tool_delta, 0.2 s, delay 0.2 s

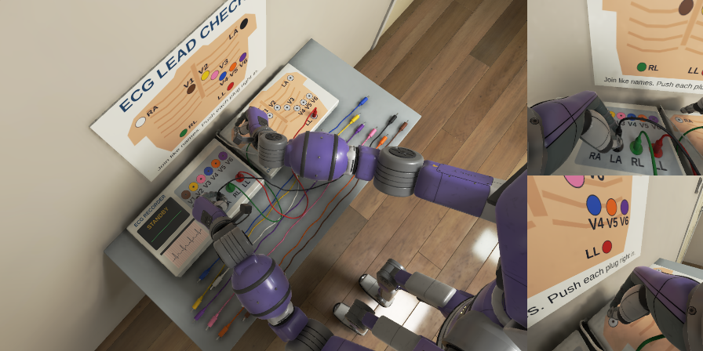R -83 970 442, -56 82 14, 23 -1 97, 0, tips 15 41 124, 16 55 126, 6 43 73, -10 40 65. L -131 958 230, 18 82 54, 95 1 -33, 1, tips 13 -35 124, 16 -57 126, 7 -45 63, -10 -43 56. Base. Camera 1054, -1 96 29, 100 1 0

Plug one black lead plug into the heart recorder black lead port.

R500500500t501517494i503483494m501500498r500500498 L497499505498500498499t502487496i502513495m500500500r500500500 B500500500
